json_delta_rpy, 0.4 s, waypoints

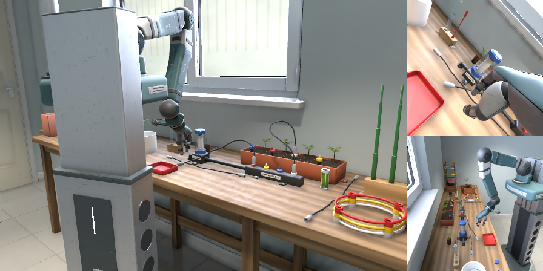R 397 -24 94, 4 1 -100, 99 -13 4, 14, tips 15 26 124, 15 68 125, 6 43 74. Base. Camera -791 -603 459, 90 37 -22, 37 -93 -2

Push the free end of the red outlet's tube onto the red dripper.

{"arm": {"position": {"x": 32.8, "y": 42.3, "z": -21.6}, "rotation": {"roll": -4.2, "pitch": 3.1, "yaw": 13.8}, "grip": 0.14, "thumb": {"thumb_x": -0.4, "thumb_y": -0.7, "thumb_z": -0.1}, "index": {"index_x": -0.9, "index_y": 0.2, "index_z": -0.1}, "middle": {"middle_x": 0.0, "middle_y": 0.8, "middle_z": 0.1}}}
